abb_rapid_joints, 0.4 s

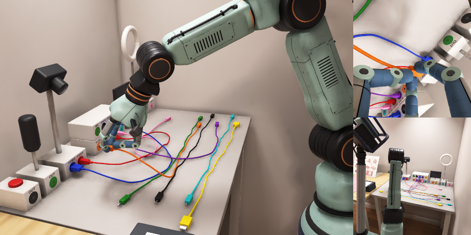R joints -29 6 97 -25 40 35, 538 218 107, 49 6 -87, 87 11 49, 6, tips 0 -7 131, 12 5 146, -11 5 146. Torso joints 51. Base. Camera 149 843 446, 30 -89 -35, -95 -32 -2
MoveAbsJ [-28.8,5.7,96.5,-25.0,40.1,34.9], vmax, fine, tool0;
g_MoveTo 5.9;
Set_thumb [0.0,-6.9,131.4];
Set_index [12.4,5.2,145.9];
Set_middle [-11.4,5.3,146.1];
Set_torso [50.7];
Set_base [0.0,0.0,0.0];

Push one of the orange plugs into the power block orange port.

MoveAbsJ [-16.8,6.5,99.1,-17.9,33.8,24.1], vmax, fine, tool0;
g_MoveTo 0.0;
Set_thumb [0.0,-4.4,130.3];
Set_index [-4.5,-2.4,135.3];
Set_middle [1.8,-0.4,138.3];
